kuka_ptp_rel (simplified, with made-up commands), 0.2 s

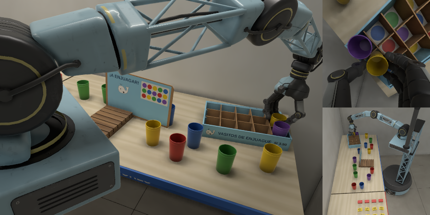R joints 7 77 23 41 -22 71 -79, 958 12 89, -10 3 -99, 6 100 3, 53, tips 0 -36 176, 30 31 177, 0 39 178, -30 31 177. Torso joints 628. Base. Camera 47 -386 584, 53 70 -49, 82 -58 5

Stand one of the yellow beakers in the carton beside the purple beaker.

PTP_REL {A1 -0.01, A2 0.04, A3 0.00, A4 -0.07, A5 0.00, A6 0.03, A7 -0.02}
GRIP(53.9)
SET_thumb({thumb_x 0.0, thumb_y -3.0, thumb_z 0.5})
SET_index({index_x 0.0, index_y 1.2, index_z 0.0})
SET_middle({middle_x 0.0, middle_y 4.2, middle_z 0.5})
SET_ring({ring_x 0.0, ring_y 1.2, ring_z 0.0})
